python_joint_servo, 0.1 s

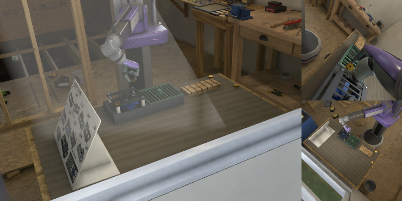R joints 23 89 196 31 -110 -121, 635 -161 158, 1 0 -100, -23 97 0, 4, tips 15 29 122, 15 65 122, 7 32 70, -8 29 65, -17 31 57. Torso joints 691. Base. Camera 2174 -436 870, -85 20 -48, 27 96 -7
arm.servo_j([0.403, 1.555, 0.196, 0.544, -1.912, -2.117])
arm.gripper.move(0.004)
arm.move_thumb(0.015, 0.029, 0.122)
arm.move_index(0.015, 0.065, 0.122)
arm.move_middle(0.007, 0.032, 0.070)
arm.move_ring(-0.008, 0.029, 0.065)
arm.move_little(-0.017, 0.031, 0.057)
torso.move(0.691)
base.move(0.000, 0.000, 0.000)

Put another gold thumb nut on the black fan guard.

arm.servo_j([0.406, 1.531, 0.197, 0.526, -1.915, -2.156])
arm.gripper.move(0.000)
arm.move_thumb(0.016, 0.041, 0.118)
arm.move_index(0.017, 0.053, 0.119)
arm.move_middle(0.007, 0.032, 0.071)
arm.move_ring(-0.008, 0.029, 0.064)
arm.move_little(-0.016, 0.031, 0.058)
